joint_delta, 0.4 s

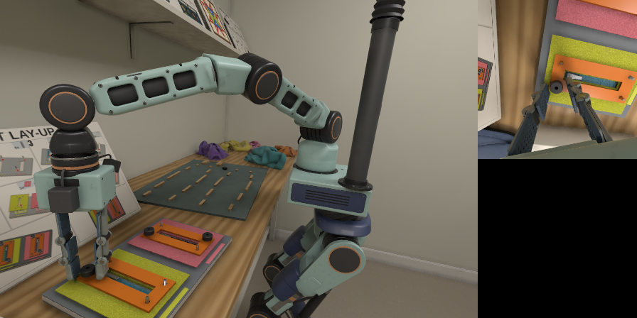R joints -65 66 -22 44 21 73 115, 404 572 52, 0 0 -100, -92 -40 0, 36. Torso joints 335. Base. Camera 47 845 359, 29 -93 -24, -95 -31 6

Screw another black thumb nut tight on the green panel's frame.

R531488589506418485022500 B500500500
